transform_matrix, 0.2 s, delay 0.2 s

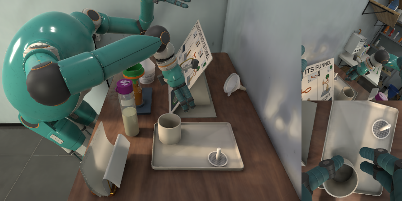R 577 -283 162, 37 -2 -93, 29 -95 14, 22, tips 0 -20 145, 12 19 146, -12 19 146. L 518 64 413, 51 -86 4, -78 -44 45, 126, tips 0 75 145, 12 -74 147, -12 -74 147. Camera 557 -866 613, -13 79 -60, 99 11 -7
right matrix: 0.884 0.288 0.367 0.577 0.319 -0.948 -0.025 -0.283 0.341 0.139 -0.930 0.162; gripper: 0.022; thumb: 0.000 -0.020 0.145; index: 0.012 0.019 0.146; middle: -0.012 0.019 0.146
left matrix: 0.370 -0.778 0.508 0.518 0.259 -0.439 -0.860 0.064 0.892 0.450 0.040 0.413; gripper: 0.126; thumb: 0.000 0.075 0.145; index: 0.012 -0.074 0.147; middle: -0.012 -0.074 0.147

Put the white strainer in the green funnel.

right matrix: 0.887 0.247 0.390 0.640 0.296 -0.952 -0.071 -0.338 0.354 0.179 -0.918 0.114; gripper: 0.026; thumb: 0.000 -0.022 0.145; index: 0.012 0.021 0.146; middle: -0.012 0.021 0.146
left matrix: 0.370 -0.778 0.508 0.518 0.260 -0.439 -0.860 0.064 0.892 0.450 0.040 0.413
